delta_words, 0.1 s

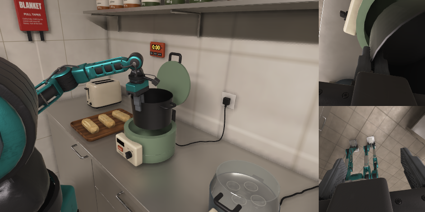R -97 254 94, 0 100 0, -4 0 -100, 94. L -80 343 839, 6 99 8, 56 -10 82, 9. Camera 628, 1 37 93, 100 -2 0

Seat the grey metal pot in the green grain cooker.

R right 0 L left 1 down 1 away 12 tipaway 1 ccw 4 tipright 1 close 9
